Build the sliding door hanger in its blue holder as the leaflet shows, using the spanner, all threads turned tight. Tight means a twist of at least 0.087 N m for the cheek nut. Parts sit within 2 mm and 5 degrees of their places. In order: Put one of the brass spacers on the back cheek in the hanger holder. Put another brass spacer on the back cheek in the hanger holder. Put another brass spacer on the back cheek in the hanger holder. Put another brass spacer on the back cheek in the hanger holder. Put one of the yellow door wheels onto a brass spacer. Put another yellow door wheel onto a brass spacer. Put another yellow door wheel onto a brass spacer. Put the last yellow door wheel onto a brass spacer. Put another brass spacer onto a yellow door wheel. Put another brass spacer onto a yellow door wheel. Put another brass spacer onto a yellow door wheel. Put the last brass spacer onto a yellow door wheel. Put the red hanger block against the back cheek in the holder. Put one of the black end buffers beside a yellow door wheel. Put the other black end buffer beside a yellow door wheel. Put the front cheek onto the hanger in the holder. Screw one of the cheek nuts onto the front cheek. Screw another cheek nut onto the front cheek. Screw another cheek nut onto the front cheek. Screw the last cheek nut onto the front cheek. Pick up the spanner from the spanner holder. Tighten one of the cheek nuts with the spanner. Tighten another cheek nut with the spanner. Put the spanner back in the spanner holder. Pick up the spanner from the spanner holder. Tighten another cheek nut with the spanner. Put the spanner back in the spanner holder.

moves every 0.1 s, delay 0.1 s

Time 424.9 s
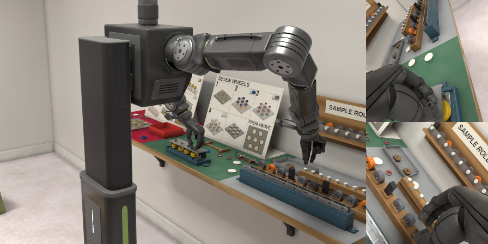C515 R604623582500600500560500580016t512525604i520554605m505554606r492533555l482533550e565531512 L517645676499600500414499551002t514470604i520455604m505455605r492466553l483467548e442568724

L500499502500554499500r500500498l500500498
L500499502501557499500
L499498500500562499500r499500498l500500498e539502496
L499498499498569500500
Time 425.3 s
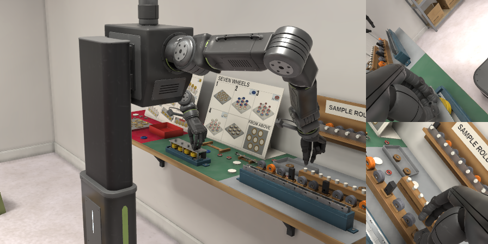C515 R604624581500600500560500580016t512525604i520554605m505554606r492533555l482533550e565531512 L517645676500600502456498590002t514469604i520454605m505455605r492466551l483467546e456558727

L499499499498574500500t498492498r500500498l500500498e553509488
L499499499498576501500
L499499499499577501500e560503481
L499499499499578501500t498492497i499505498r500499498l500499499e565495477
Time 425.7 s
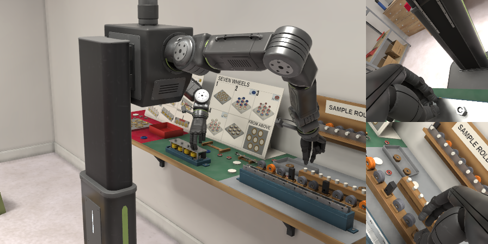C515 R604624582500600500560500580016t512525604i520554605m505554606r492533555l482533550e565531512 L517645676501600501530499595002t514469604i520454605m505455605r492466549l482467544e469560724

L499499499500578501500e568484473
L499499500500578501500e568476469
L499499500501578501500e566472464
L499499500501578501500e559473462
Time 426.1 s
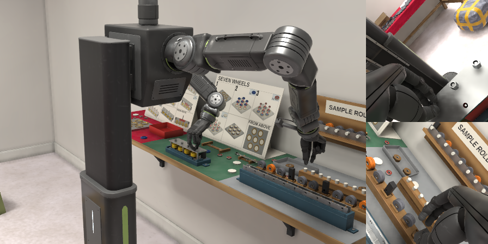C515 R604623582500600500560500580016t512525604i520554605m505554606r492533555l482533550e565531512 L517645676501600499590499544002t514469604i520455605m505456605r492465547l482466543e488557717

L499499500501578500500i499504499r499499499l500499500e551475462
L499499500501579500500e544477462
L499499500501578500500e538478463
L499499500501561500500
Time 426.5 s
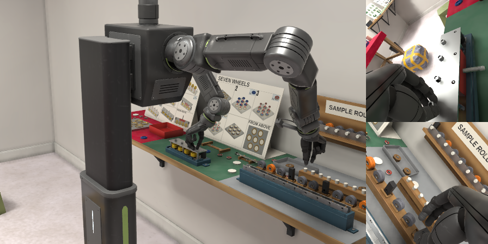C515 R604624582500600500560500580016t512525604i520554605m505554606r492533555l482533550e565531512 L517645676501600499594499465002t514470604i520455605m505455605r491464547l482465543e504549706

L499499499501538500500
L499499499
Lt497493498i499503499m500504499
Lt497495498i499502499m500503499
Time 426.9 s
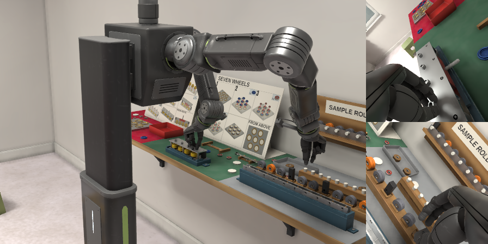C515 R604623582500600500560500580016t512525604i520554605m505554606r492533555l482533550e565531512 L517645676500600500571500429002t514470604i520455605m505455605r491464547l482465543e511544699

Lr500500501
L499499500500500500500t497494498
hold
Lt499497499i500502499m500502499
L499499500500498500500t500499500i500501500m500501500
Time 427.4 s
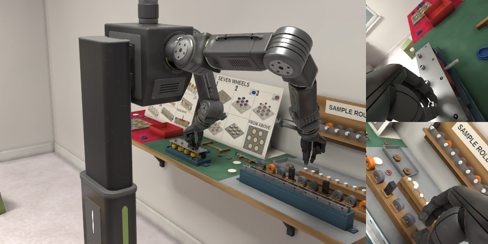C515 R604624582500600500560500580016t512525604i520554605m505554606r492533555l482533550e565531512 L517645676500600500570500429003t513470604i520454605m506455606r491464548l482465543e511544699

L499499500500495500500t500501500i500499500m500499500r500500499
L499498500500491500500t500502500i500498500m500499500
L499497500500484500500t500502500i500498500m500498500
L499494501500474500500t500503500i500497500m500498499
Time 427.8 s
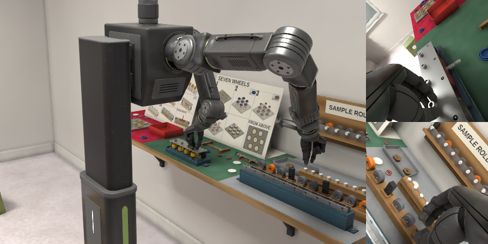C515 R604623582500600500560500580016t512525604i520554605m505554606r492533555l482533550e565531512 L518644676500600500574500433007t513472604i520452605m506453606r491464547l482465543e511544699

L499493501500461500500t500505500i500493500m500491499r500500501l500500501e486502516
L499492501500446500500t500503500i500494500m500491499r500501503l501502503e479505522
L498493500500435500500m500494500l500502504e474505526
L498495500499427500500m500499500r500501505l500501502e467509530
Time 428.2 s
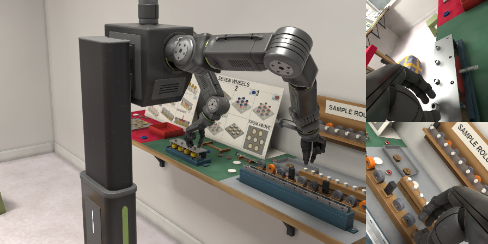C515 R604624582500600500560500580016t512525604i520554605m505554606r492533555l482533550e565531512 L518642676500600500595500469018t513476604i520446605m506445605r491465549l482466545e507545703

L499497500499424500500r500501504l500500501e460509533
L499498500499422500500r500500503l501500501
L500499500500422500500r500500502e441520536
L499499500500422500500r500500502l500500501
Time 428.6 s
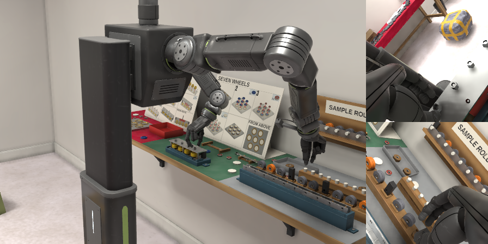C515 R604624582500600500560500580016t512525604i520554605m505554606r492533555l482533550e565531512 L518642676500600500589500545018t513476604i520445605m506445605r491466553l482467547e497548713

L499500501499422500500l500500501
L498500501499422500500l500500501
L498499501499422499500l500500501
L499499500499422499500l500500501e435502516
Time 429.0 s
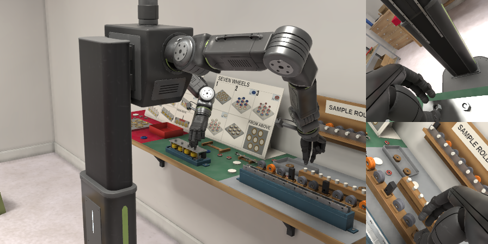C515 R604623582500600500560500580016t512525604i520554605m505554606r492533555l482533550e565531512 L518642676500600501528499596018t513476604i520445605m506445605r491466555l482467548e478552723

L499499500500424499500l500500501e439504511
L499499500499431499500l501500501e448504507
L499498498498438498500e451513502
L499498496497441498500e445532494
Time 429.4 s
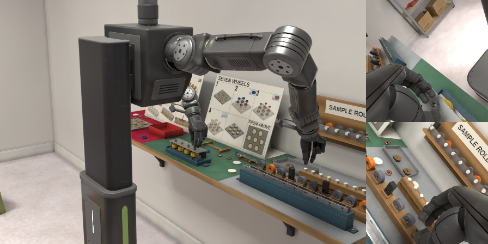C515 R604623582500600500560500580016t512525604i520554605m505554606r492533555l482533550e565531512 L517642677498600502452497588018t513476604i520445605m506445605r491466555l482467549e460553727

L499499496498439498500l500500501
L500500499500434498500
L500502502501427497500
L501503504502423497500
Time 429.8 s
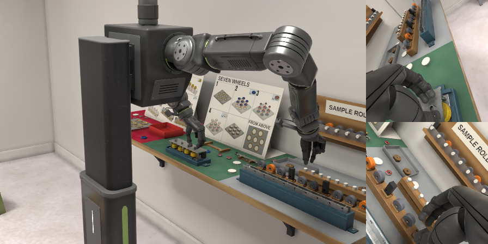C515 R603623582500600500560500580016t512525604i520554605m505554606r492533555l482533550e565531512 L517643676496600499410497543018t513476604i520445605m506445605r491466555l482467550e444564725

L502504503502420496500
L502504502502427496500
L501502501502447496500
L500500500502469497500
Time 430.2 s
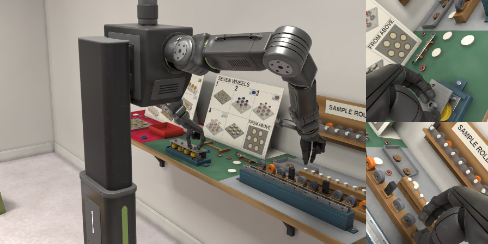C515 R603623582500600500560500580016t512525604i520554605m505554606r492533555l482533550e565531512 L517645676498600499406498467018t513476604i520445605m506445605r491466555l482467550e438581717

hold
hold
hold
hold
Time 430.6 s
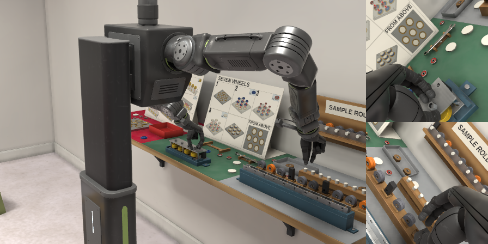C515 R604623582500600500560500580016t512525604i520554605m505554606r492533555l482533550e565531512 L518645676500600500413500450018t513476604i520445605m506445605r491466555l482467550e439587712

L499500500500502500500t500497500i500504500m500504500
L499500500500503500500t500496500i500505500m500505500
L499500500500505500500t500496500i500505500m500505500
L499499500500506500500t500496500i500506500m500505500
L499499500500509500500t500496500i500506500m500505500
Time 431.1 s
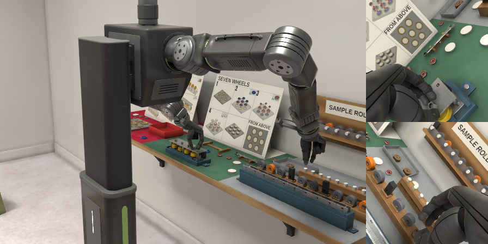C515 R604623582500600500560500580016t512525604i520554605m505554606r492533555l482533550e565531512 L518645676500600500412500452011t513473604i520449605m506449605r491466555l482467550e439587713

L499499500500513500500t500501500i500506500m500505500
L499500500500521500500i499505500m500505500
L499500500500531500500t500495499i499502499m499501499
L499500500500543500500t500490498i499503498m499503498r500500498l500500498
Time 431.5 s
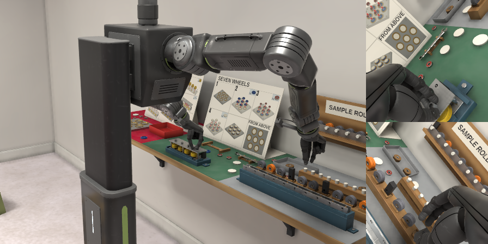C515 R604623582500600500560500580016t512525604i520554605m505554606r492533555l482533550e565531512 L518645676500600500407500463005t513473605i520455606m506454606r491466555l482467550e438584714

L498500500499554500500t501488497i499504497m499504497l501500498e501461522
L498499500499559500500r500500497
L499499500499560499500l501500498
L499499500498559499500t501491497i499504498r500500498
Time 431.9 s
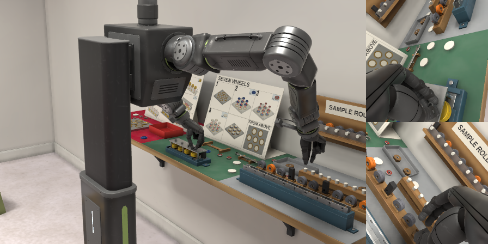C515 R603623582500600500560500580016t512525604i520554605m505554606r492533555l482533550e565531512 L517645676499600501401499513002t513470604i520457605m505454605r492466553l482467548e437574720

L500499500498558499500r500500498l500500498
L500499501499556499500
L501499502500555499500i499503499r500500498l500500498e545475508
L500499502500558499500
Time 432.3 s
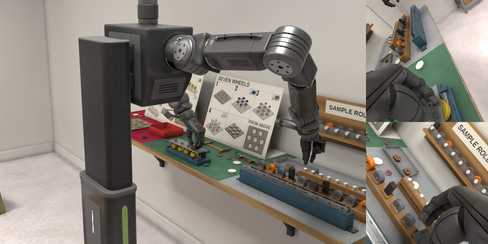C515 R604623582500600500560500580016t512525604i520554605m505554606r492533555l482533550e565531512 L517645676499600500427499568002t513470604i520457604m505454605r492466551l482467546e449561726

L500499501499564499500t499492497r500500498l500499498
L500499500498570499500
L500499500498575500500e553509488
L500499499498577500500m500505498r500499499l500499499e561503485
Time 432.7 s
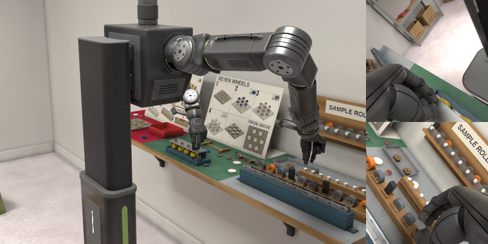C515 R603623581500600500560500580016t512525604i520554605m505554606r492533555l482533550e565531512 L517645676500600502482499598001t513469604i520456605m505454605r492466549l482466544e460560726

L500499499499578501500
L499499499500577501500e566492478
L499499500501576501500e568483474
L499499500501576500500t500491497i498505498r500499499e570474469
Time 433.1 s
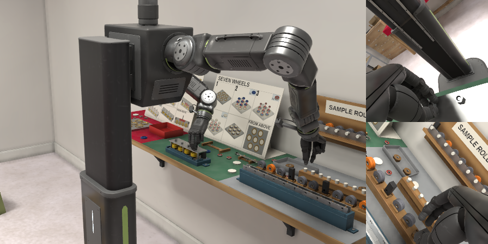C515 R604624582500600500560500580016t512525604i520554605m505554606r492533555l482533550e565531512 L517645676501600499558500582002t513469604i520456605m505454605r492466548l482465543e478561721

L499499500501576500500e569467464
L499499500501578501500e561469462
L499499501502579501500e552475462
L499499501502579501500
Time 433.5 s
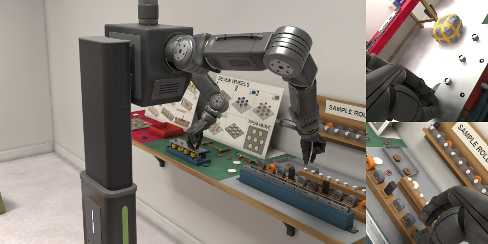C515 R604624582500600500560500580016t512525604i520554605m505554606r492533555l482533550e565531512 L517645676501600499599499516002t513470604i520456605m505455605r492465547l482465543e497552712

L499499500502578500500e534482468
L499499500501561500500
L499499500501539500500
hold
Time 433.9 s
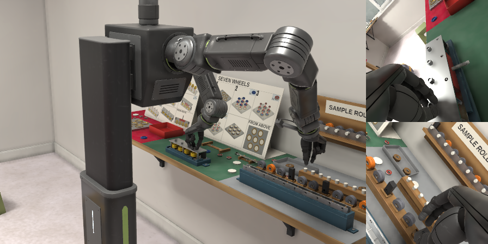C515 R604624581500600500560500580016t512525604i520554605m505554606r492533555l482533550e565531512 L518645676500600499581499441002t513470604i520456605m505455605r492465547l482465543e508546702

Lt498492498i499504499m500503499r499499500
Lt498493498i500503499
hold
Lt499494498i499502499m500502499
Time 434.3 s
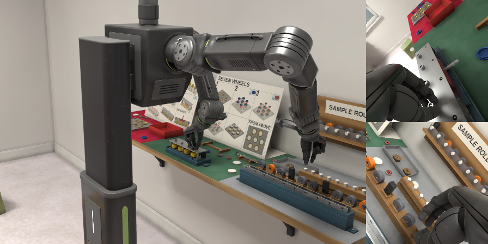C515 R604623582500600500560500580016t512525604i520554605m505554606r492533555l482533550e565531512 L518645676500600500570500429002t512470604i520456605m505454605r491464547l482465543e510545700

L499499500500499500500t500498499i499501500m500501499
L498499500500497500500t501500500i500499500m500499500
L498498500500493500500t500501500i500499500m500499500
L498497500500488500500t500502500i500498500m500498500
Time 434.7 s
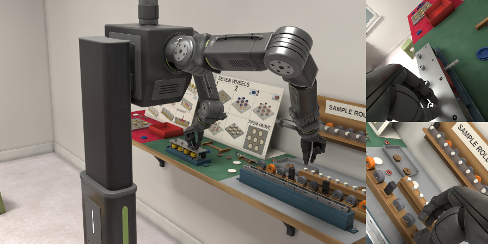C515 R604624582500600500560500580016t512525604i520554605m505554606r492533555l482533550e565531512 L518645676500600500571500429004t512471604i520456605m505453605r491464547l482465543e510546700

L499495500500479500500t500502500i500497500m500498500
L499493500500468500500t500504500i500495500m500495500
L499493500500454500500t500505500i500490500m500494500r500500501l500501503e483503518
L499492500500440499500t501503500i500493500r501503503e478506522
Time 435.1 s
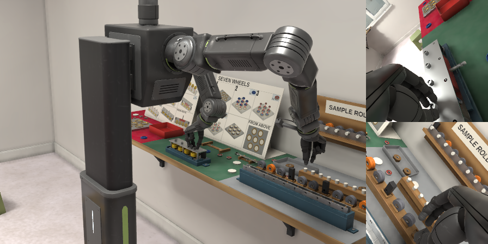C515 R604624582500600500560500580016t512525604i520554605m505554606r492533555l482533550e565531512 L517644676500600500582500443010t512474604i520452605m505450606r491464547l482465543e508546702

L499494500499431499500t501501500r500501504l501501505e469507528
L499496500499426500500m501499500r500501503e464509530
L499498500499424500500l500500502e459508531
L499499500499423500500r500500502l500500501
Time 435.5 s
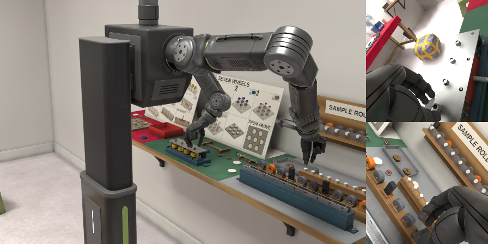C515 R604623582500600500560500580016t512525604i520554605m505554606r492533555l482533550e565531512 L517642676501600500600499506018t513476604i520445605m505446606r491466551l482467548e500548710

L499499500499423500500l500500501e444514532
L499499500499423500500r500500502
L499500501499423500500r500500502
L499500501499423500500
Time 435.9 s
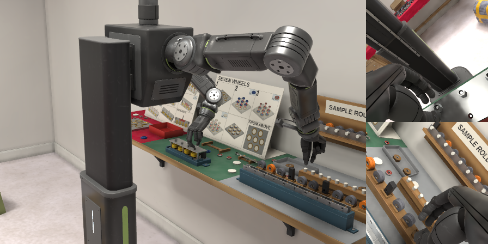C515 R604624582500600500560500580016t512525604i520554605m505554606r492533555l482533550e565531512 L518642676500600500565499576018t513476604i520445605m506446606r491466553l482467549e486551720

L499499501499423500500
L499499500499423499500r500500501l500500501e440501514
L498499500500428499500e447500510
L498499499499435499500e453504506
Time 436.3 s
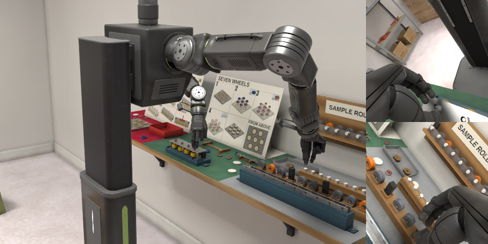C515 R604623582500600500560500580016t512525604i520554605m505554606r492533555l482533550e565531512 L518642677499600501490498600018t513476604i520445605m506446606r491466555l482467549e467552726

L499497497498441498500l501501500e451519500
L500498496498442498500
L500499497499439498500
L500501500500434498500e444557478
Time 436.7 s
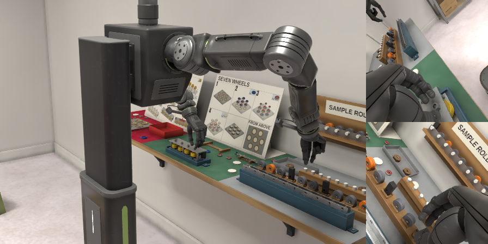C515 R604623582500600500560500580016t512525604i520554605m505554606r492533555l482533550e565531512 L517642676498600501431498573018t513476604i520445605m506446606r491466555l482467550e452556728

L500503503501428497500
L501504504502424496500
L501505504502421496500
L501503502502434496500
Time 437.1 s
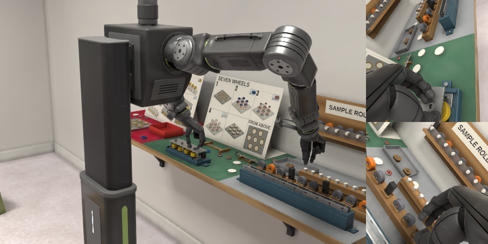C515 R603623582500600500560500580016t512525604i520554605m505554606r492533555l482533550e565531512 L517644676496600499401496512018t513476604i520445605m506446606r491466555l482467550e438573721

L500501501502456496500e506532480
hold
hold
hold
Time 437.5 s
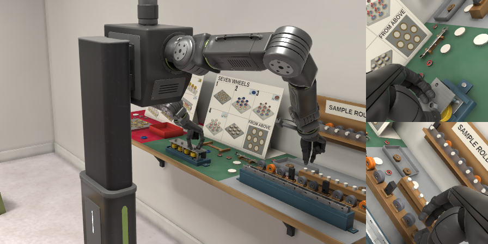C515 R604623582500600500560500580016t512525604i520554605m505554606r492533555l482533550e565531512 L517645676500600499410499457018t513476604i520445605m506446606r491466555l482467550e438585714

hold
L500500499500500500500m500501500
L500500499500502500500t500495500i500505500m500506500
L500500500500503500500
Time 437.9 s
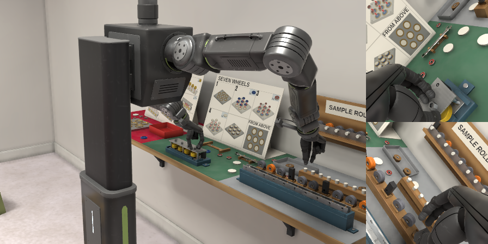C515 R604623582500600500560500580016t512525604i520554605m505554606r492533555l482533550e565531512 L517645676500600500411500455018t513476604i520445605m506446606r491466555l482467550e439585714

L499499500500505500500t500495500i500505500m500506500
L499499500500506500500t500495500i500505500m500506500
L499499500500509500500t499500500i500505500m500506500
L499500500500512500500t500501500i500506500m500504500
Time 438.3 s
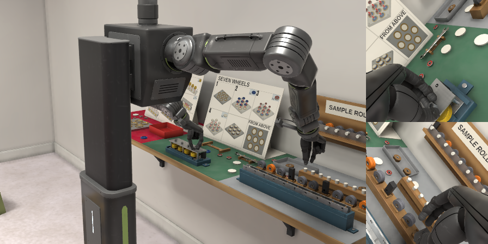C515 R604623582500600500560500580016t512525604i520554605m505554606r492533555l482533550e565531512 L518645676500600500409500459006t513472605i520452606m506453606r491466555l482467550e439585714

L499500500500521500500t500497499m500503499
L498500500500531500500t501491498i499502499m499503498r500500499
L498500500499543500500t501487497i499503498m499506497r500500497l500500498
L498500500499553500500t500490497i499501498m499504497
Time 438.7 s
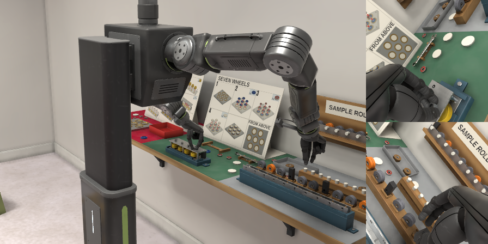C515 R604623582500600500560500580016t512525604i520554605m505554606r492533555l482533550e565531512 L518645676500600500402500481003t513471605i520455606m505455606r492466555l482467550e437581716

L499499500499557500500i499503498l501500498
L500499500499557499500t499492497i499505498m500505498r500500498l501499498e526457523
L500499499499556499500t499491497r500500498
L500499499499555499500r500500498l500500498
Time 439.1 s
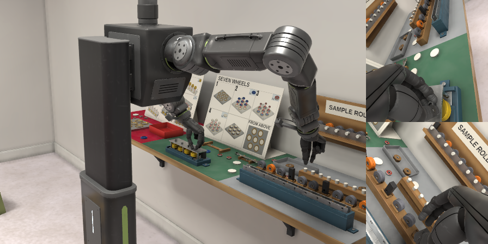C515 R604623582500600500560500580016t512525604i520554605m505554606r492533555l482533550e565531512 L517645676499600500408499539001t514469604i520455605m505456605r492466552l483467547e440570722

L499499501500553499500t499490497r500500498l500500498e553458513
L499499502501552499500i499502499r500500498
L499499501501554499500
L499499499499560499500t498491497i498505498r500499498l500499498
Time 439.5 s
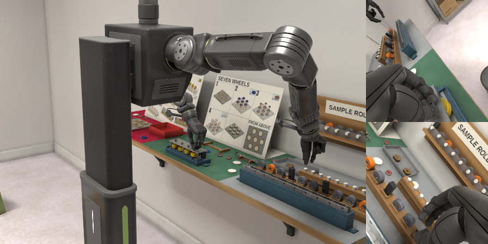C515 R604624582500600500560500580016t512525604i520554605m505554606r492533555l482533550e565531512 L517645676500600501443499582001t514469604i520454605m505456605r492466550l482467545e454557727

L499499499498568500500
L499499499498574501500t497492497i499505498
L499499499498578501500i499506498r500499499l500499499e559509484
L499499498499579501500e566502480
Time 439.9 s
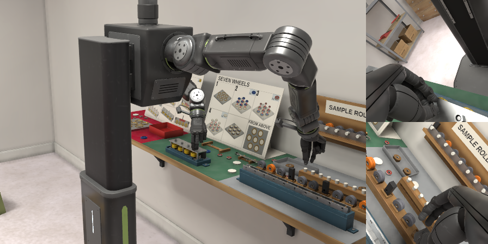C515 R604623582500600500560500580016t512525604i520554605m505554606r492533555l482533550e565531512 L518645677501600501508499600001t514469604i520454605m505456605r492465548l482466543e464559725

L499499499500580501500e567494477
L499499499500579501500e570486472
L499499500501579501500e571476467
L499499500501580501500e566474464
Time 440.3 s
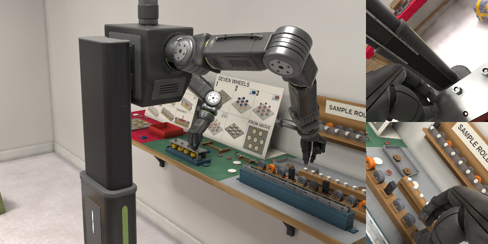C515 R604624582500600500560500580016t512525604i520554605m505554606r492533555l482533550e565531512 L518645676501600499579499561001t513469604i520455605m505456605r492464547l482465543e483559719

L499499500501580501500e561472461
L499499500501581501500e551476462
L499499501501581500500e545474462
L499499501501580500500
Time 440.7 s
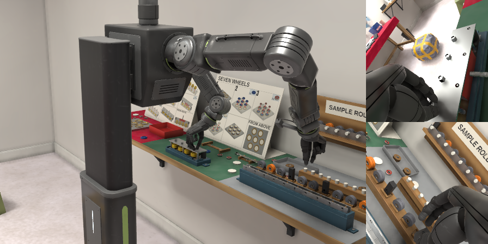C515 R604624582500600500560500580016t512525604i520554605m505554606r492533555l482533550e565531512 L518645676501600499599499483001t513469604i520455605m505456605r492464547l482465543e501550708

L499499500501564500500
L499499500501541501500t497490497
hold
Lt496491497i499504498m500503498
